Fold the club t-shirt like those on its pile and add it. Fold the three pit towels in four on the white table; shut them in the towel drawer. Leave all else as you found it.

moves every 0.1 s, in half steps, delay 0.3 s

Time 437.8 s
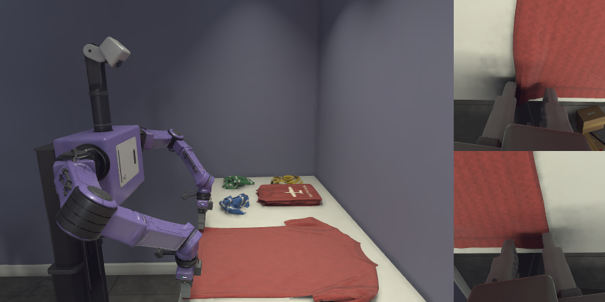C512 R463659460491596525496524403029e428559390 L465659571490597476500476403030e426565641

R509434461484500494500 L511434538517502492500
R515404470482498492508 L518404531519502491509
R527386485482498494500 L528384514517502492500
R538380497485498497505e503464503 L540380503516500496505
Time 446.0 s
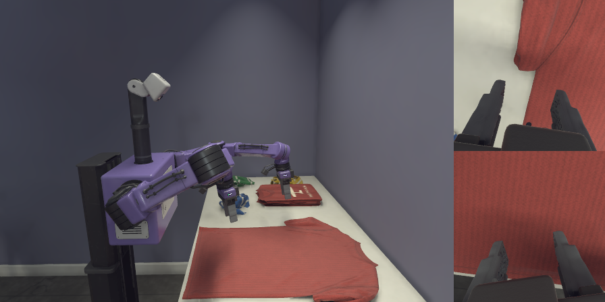C512 R501625521514599504531499405052e488549440 L566627580515599500504500400053e485578621

R450552611504482493500e499530615 L541542509
R452554610504482491496e492536615 L541540509498498492496
R452556610504482491500e486540612 L541540509498498492500
R457554603504482491500e481546603 L537538508498498490500
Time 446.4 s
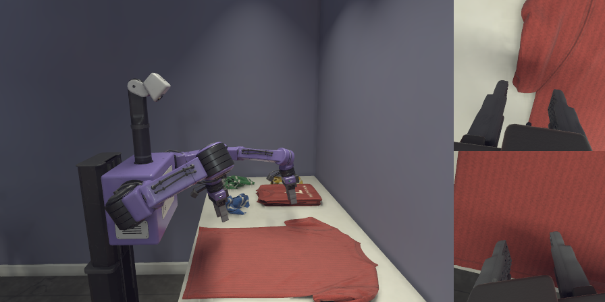C512 R492633539519598507540499409045e490551459 L574635582519598499505499400047e488581618

R468538573e497560564 L526528506
R485520541e514572523
Re527586494
Re528588481
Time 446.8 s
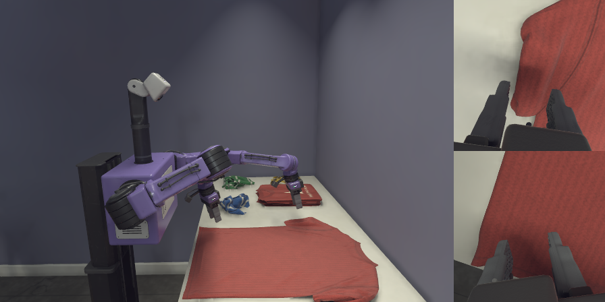C512 R482644559523597511551498414041e488558478 L581642584524597499506497400043e490585614

Re524594480
Re517596484
R499502502e508594490 L500500500e500500500
R495508514500496498500e497572507 L504504501e505504495
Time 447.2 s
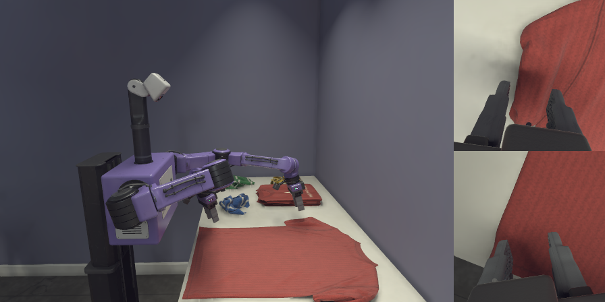C512 R480646564523596512553498415041e491571480 L583644584525597498506497400043e490586614

R491514525e491544521 L510508500500500498500e504508493
R491514523500494498500e491520521 L508510500
Re495508512 L504506501
hold
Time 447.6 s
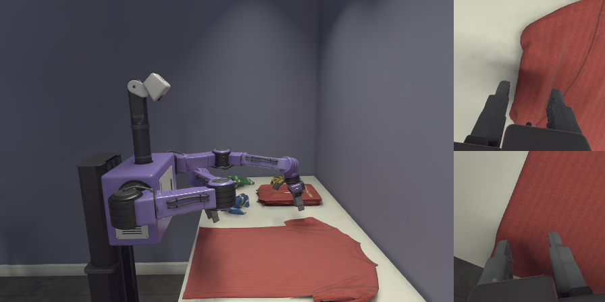C512 R480646565524596513553498415041e493586478 L583644584525597498506497400043e490586614

R498500500
hold
hold
R499512506 L506514501
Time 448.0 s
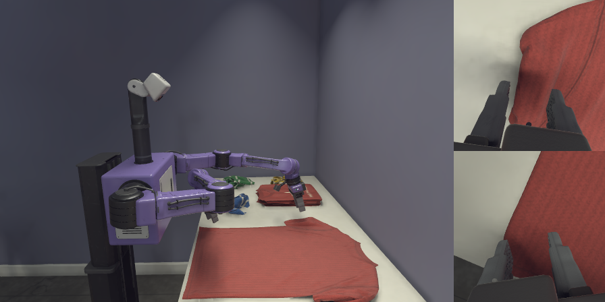C512 R479648568524596513555497417041e492588481 L584646585526596498506496400043e491587613

R500526510 L516532500
R502544518501502498500e490528517 L529554499
R503552522e488534517 L534566498
R501550520 L533562498
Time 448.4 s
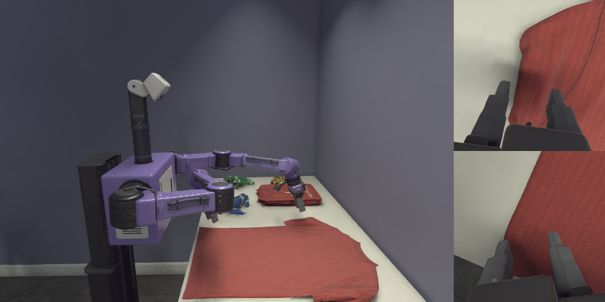C512 R479649568524596513555497417041e492588481 L585646585526596498506496400043e491587613

R500538516 L525548500
R498526511 L515532501
R499518504 L506520501
R500514500 L502514500
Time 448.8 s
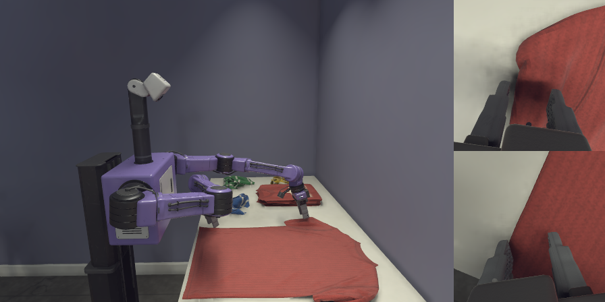C512 R480656571525596513555497416041e490593484 L590656585526597498506496400043e494592605

R500512500 L500512500
R502512500 L500512500
R500510500 L500510500
L500508500
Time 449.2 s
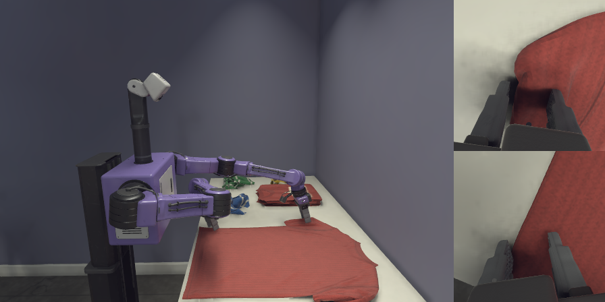C512 R479660572525596513555497416041e489595486 L591660585526596498506496400043e496594601

R500504500500500500497
R500502500500500502496
hold
R500502500500500500503
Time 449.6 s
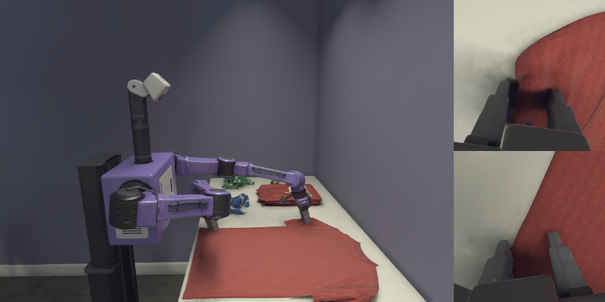C512 R479662572525596513555497416041e489595486 L591662585526596498506496400043e496594601

hold
hold
hold
hold
